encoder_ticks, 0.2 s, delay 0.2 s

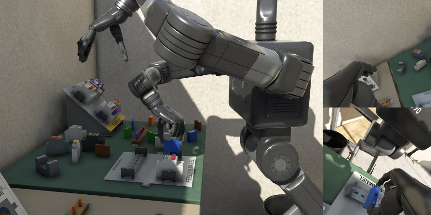R joints 80 26 -88 105 115 -87 -87, 291 -44 89, 0 0 -100, -96 27 0, 32, tips 15 15 124, 16 79 126, 6 45 63, -10 43 56, -22 42 51. L joints 109 29 -70 97 73 -102 63, 496 92 387, 0 0 -100, -100 0 0, 96, tips 15 12 123, 21 -106 124, 4 -106 125, -13 -107 122, -28 -104 102. Torso joints 296. Base. Camera 376 996 458, -5 -97 -23, -100 4 1
2956,2347,1048,3246,3358,1055,1062,32,15,15,124,16,79,126,6,45,63,-10,43,56,-22,42,51,3288,2373,1255,3148,2882,889,2768,96,15,12,123,21,-106,124,4,-106,125,-13,-107,122,-28,-104,102,296,0,0,2048

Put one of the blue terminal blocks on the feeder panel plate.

2927,2344,1026,3257,3326,1061,1032,17,16,30,122,17,64,123,6,44,63,-11,42,56,-21,41,52,3288,2372,1255,3148,2882,889,2768,96,15,12,123,21,-106,124,4,-106,125,-13,-107,122,-28,-104,102,296,0,0,2048
